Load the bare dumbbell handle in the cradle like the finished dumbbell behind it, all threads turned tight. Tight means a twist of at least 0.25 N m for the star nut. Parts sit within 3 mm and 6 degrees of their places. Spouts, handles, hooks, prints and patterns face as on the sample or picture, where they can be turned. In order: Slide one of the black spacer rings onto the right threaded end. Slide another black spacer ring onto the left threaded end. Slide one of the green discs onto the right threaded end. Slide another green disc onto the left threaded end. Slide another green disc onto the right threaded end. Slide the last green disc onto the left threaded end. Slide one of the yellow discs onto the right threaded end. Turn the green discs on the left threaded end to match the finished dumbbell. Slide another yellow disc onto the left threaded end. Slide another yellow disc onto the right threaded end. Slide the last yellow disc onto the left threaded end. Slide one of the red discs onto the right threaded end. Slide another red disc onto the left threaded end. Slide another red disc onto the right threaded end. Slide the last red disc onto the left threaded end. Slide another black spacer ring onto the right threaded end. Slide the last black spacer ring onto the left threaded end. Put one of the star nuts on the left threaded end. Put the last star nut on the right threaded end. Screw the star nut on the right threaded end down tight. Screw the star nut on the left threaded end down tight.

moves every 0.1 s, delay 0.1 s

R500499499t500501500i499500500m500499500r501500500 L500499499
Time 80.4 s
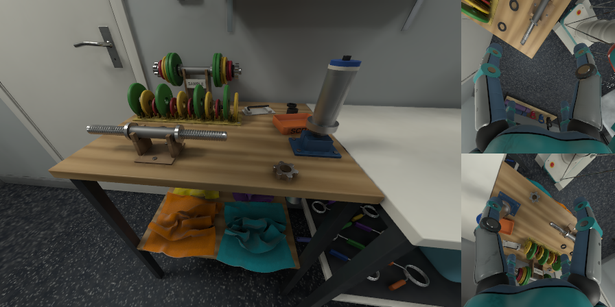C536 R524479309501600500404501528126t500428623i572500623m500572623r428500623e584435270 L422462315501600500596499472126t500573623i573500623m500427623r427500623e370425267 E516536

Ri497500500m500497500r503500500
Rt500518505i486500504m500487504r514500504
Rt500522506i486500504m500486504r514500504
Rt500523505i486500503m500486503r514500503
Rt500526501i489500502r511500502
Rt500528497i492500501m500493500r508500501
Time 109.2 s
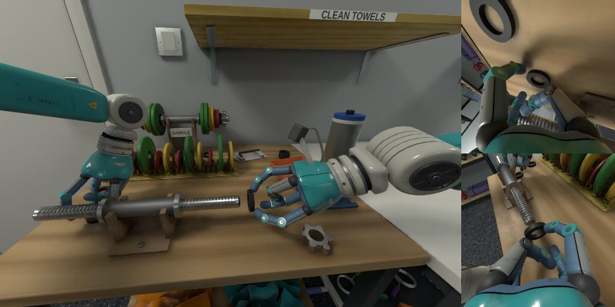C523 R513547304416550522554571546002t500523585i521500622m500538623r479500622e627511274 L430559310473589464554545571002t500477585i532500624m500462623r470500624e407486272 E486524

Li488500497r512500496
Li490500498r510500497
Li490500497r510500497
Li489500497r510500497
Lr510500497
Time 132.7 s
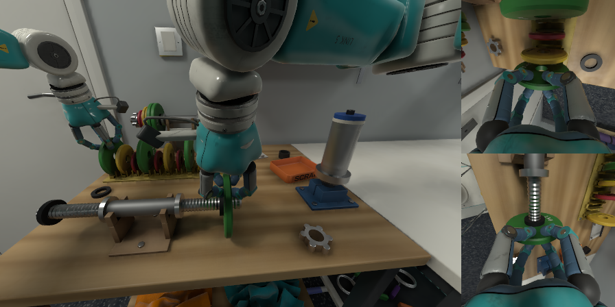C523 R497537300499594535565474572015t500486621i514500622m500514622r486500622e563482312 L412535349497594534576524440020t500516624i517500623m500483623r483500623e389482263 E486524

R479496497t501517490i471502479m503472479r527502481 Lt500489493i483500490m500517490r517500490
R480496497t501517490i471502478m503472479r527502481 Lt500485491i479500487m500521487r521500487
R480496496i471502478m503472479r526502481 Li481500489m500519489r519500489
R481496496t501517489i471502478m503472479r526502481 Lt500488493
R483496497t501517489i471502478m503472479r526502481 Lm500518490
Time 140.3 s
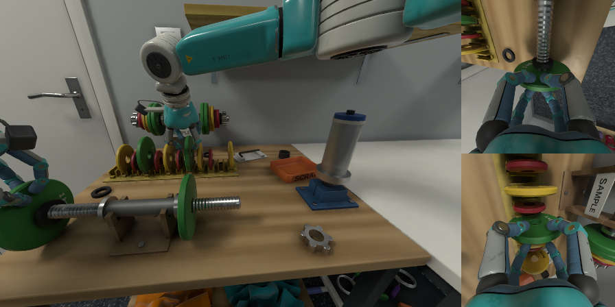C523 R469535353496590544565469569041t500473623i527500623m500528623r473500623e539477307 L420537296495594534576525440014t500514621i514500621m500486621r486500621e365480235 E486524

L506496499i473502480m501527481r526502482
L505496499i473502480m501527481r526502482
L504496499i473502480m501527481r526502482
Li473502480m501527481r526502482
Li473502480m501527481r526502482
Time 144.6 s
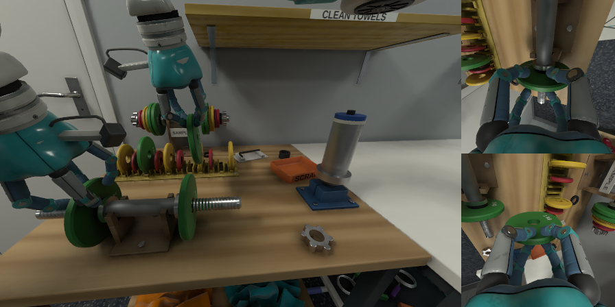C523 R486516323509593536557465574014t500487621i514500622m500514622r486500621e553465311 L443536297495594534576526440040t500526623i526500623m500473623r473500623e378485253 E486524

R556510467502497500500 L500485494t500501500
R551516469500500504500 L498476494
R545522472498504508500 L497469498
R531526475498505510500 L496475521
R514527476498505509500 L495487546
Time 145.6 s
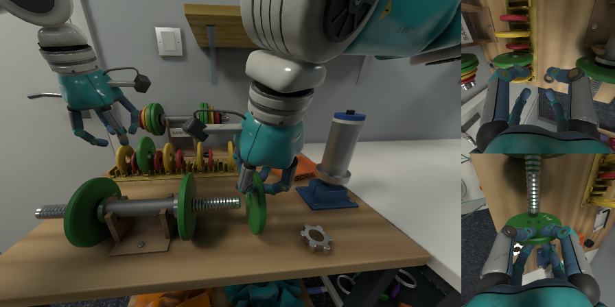C523 R511535301497594534565476572014t500487621i514500622m500514622r486500621e579478312 L438523334497594534577524440041t500527623i527500623m500473623r473500623e390477264 E486524

Ri472499480m501473481r527499481 L497508544
Ri472499480m501473481r527499481 L498511530
R500496498i472499480m501473481r527499481 L499509517501501500500
Ri472499480m502473481r527499481 L499505507
Ri472499480m502473481r527499481
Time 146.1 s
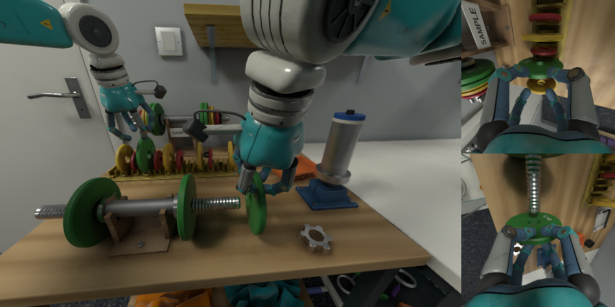C523 R511535301497594534565476572014t500487621i514500622m500514622r486500621e578478312 L437528349497594534576524440041t500527623i527500623m500473623r473500623e399479270 E486524

Ri472499481m502473481r527499481 L500499499
Ri472499481m502473481r527499481
Ri472499480m502473481r527499481
Ri472499480m502473481r527499481
Ri472499480m502473481r527499481
Ri472499480m502473481r527499481
Ri472499480m502473481r527499481
Ri472499480m502473481r527499481
Ri472499480m502473481r527499481
Ri472498480m502473481r527499481
Ri472498480m502473481r527498481
R500497499i472498480m502473481r527498481
Ri472498480m502473481r527498481
Ri472498480m502473481r527498481
R500497498i472498480m502473481r527498481
Ri472498480m502473481r527498481
R499497499i472498480m502473481r527498481 L500499499
R498497499i472498480m502473481r527498481 L500501500
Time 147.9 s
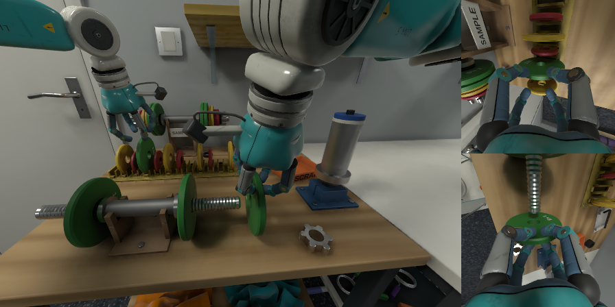C523 R511536301497594534565476572014t500487621i514500622m500514622r486500621e578479312 L437528349497594535576524440041t500527623i527500623m500473623r473500623e399479270 E486524

R496497499i472498480m502473481r527498481 L499503500
R496496499i472498480m502473481r527498481 L499504500
R497496499501501499500i472498480m502473481r527498481 L499504500499500500500
R498497498i472498480m502473481r527498481 L499504501
R498497498i472498480m502473481r527498481 L500504501
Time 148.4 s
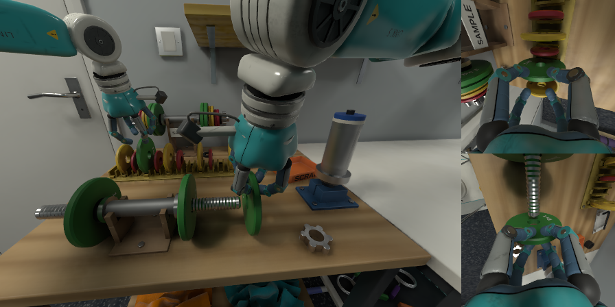C523 R509536301498594534565475572014t500487621i514500622m500514622r486500621e576479312 L436531350497594534576524440041t500527623i527500623m500473623r473500623e400480270 E486524

R498497499i472498480m502473481r527498481 L500503500
R497497499i472498480m502473481r527498481 L500503500
R497497499t501518489i472498480m502473481r527498481 L500504501
R497497499500500499500i472498480m502473481r527498481 L500504501
R497496498i472498480m502473481r527498481 L500503501
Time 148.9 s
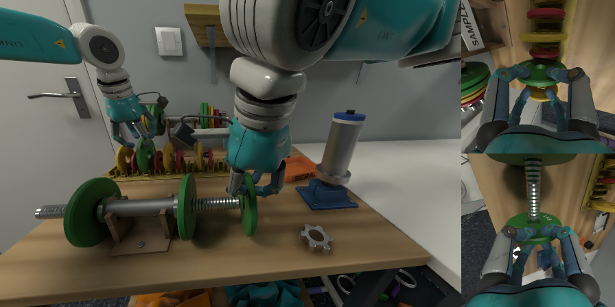C523 R508536302499594534565475572014t500487621i514500622m500514622r486500621e574479312 L436534351497594534576524440041t500527623i527500623m500473623r473500623e401482271 E486524

R496496498i472498480m502473481r527498481 L500502500
R495496498i472498480m502473481r527498481 L500501500
R495496498i472498480m502473481r527498481
R495496498i472498480m502473481r527498481 L501498499
R495496498i472498480m503473481r527498481
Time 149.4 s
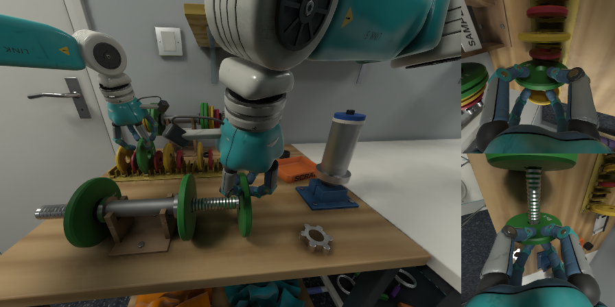C523 R505536301499594534565474572014t500487621i514500622m500514622r486500621e571479312 L436535351497594534576524440041t500527623i527500623m500473623r473500623e402482271 E486524

R494497498i472498480m503473481r527498481
R494497498i472498480m503473481r527498481
R495496498i472498480m503473481r527498481
R496496498i472498480m503473481r527498481
Ri472498480m503473481r527498481
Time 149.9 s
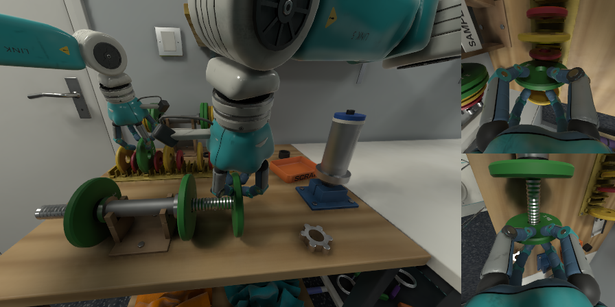C523 R502536301499594534565474572014t500487621i514500622m500514622r486500621e568480312 L436535351497594534576524440041t500527623i527500623m500473623r473500623e402482271 E486524

Rt501518488i472498479m503473480r527498480
Rt501518488i472498479m503473480r527498480
Ri472498480m503473481r527498481
R499497498i471498480m503473481r527498481 Lt500496500i496500500m500505500r504500500
R495497498i471498480m503473481r527498481 Lt500489500i489500500m500512500r511500500
R491496498i471498480m503473481r527498481 Lt500489500i489500500
R487496497i471498479m503473481r527498481 Lt500489500i488500500m500511500r512500500
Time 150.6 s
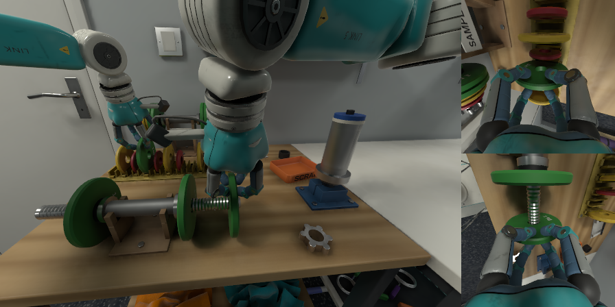C523 R500536301499594534565474572014t500487621i514500622m500514622r486500621e566480312 L436535351497594534576524440025t500519623i520500623m500481623r480500623e402482271 E486524

R484496497i471498479m503473481r527498481 Lt500497499i495500498m500505498r505500498
R484497497i471498479m503473481r527498481 Lt500491495i486500493m500515492r514500493
R485497497i471498479m503473481r527498481 Lt500485490i478500485m500524484r522500485
R487496497i471498479m503473481r527498481 Lt500482489i476500484m500526483r524500485
R489496497i471498479m503473481r527498481 Lt500487493i482500489m500520488r518500490
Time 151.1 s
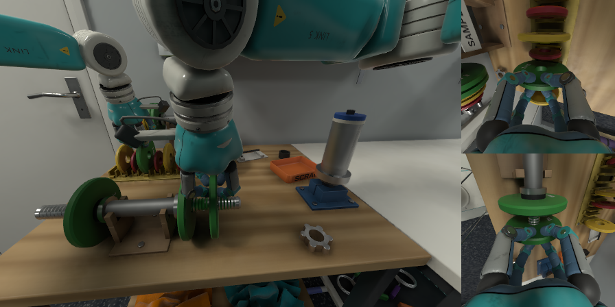C523 R492536300499594534565474572014t500487621i514500622m500514622r486500621e558480311 L436536351497594533576524440015t500514621i514500621m500486622r486500621e402482271 E486524

Rt501518489i471498479m503473481r527498481
Ri471498479m503473481r527498481
Ri471498479m503473481r527498481
Ri471498479m503473481r527498481
Ri471498479m503473481r526498481 Lt500485491i479500486m500523485r520500487
Ri471498479m503473481r526498481 Lt500483490i476500484m500526483r523500485
Ri471498479m503473481r526498481 Lt500481488i474500482m500528480r526500482
Ri471498479m503473481r526498481 Lt500482488
Ri471498479m503473481r526498481 L500496498
Ri471498479m503473481r526498481
Ri471498479m503473481r526498481 Lt500485491i478500486m500524484r522500486
